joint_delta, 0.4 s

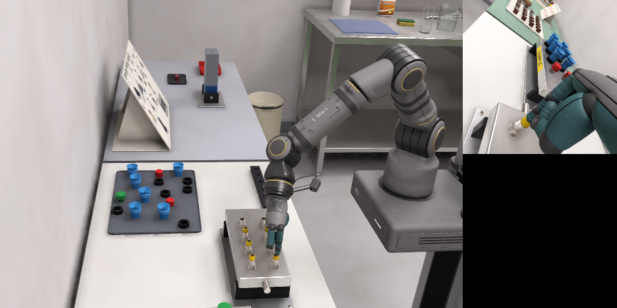R joints -42 34 -27 103 -96 -47 73, 471 271 118, 0 18 -98, 38 91 16, 0, tips 18 37 68, 15 39 104, 6 37 63. Torso joints 547. Base. Camera 721 1181 812, -14 -88 -45, -99 13 5

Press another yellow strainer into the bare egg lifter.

R505512488455461483549500t500500500i499504501m500500500 T499 B500500500
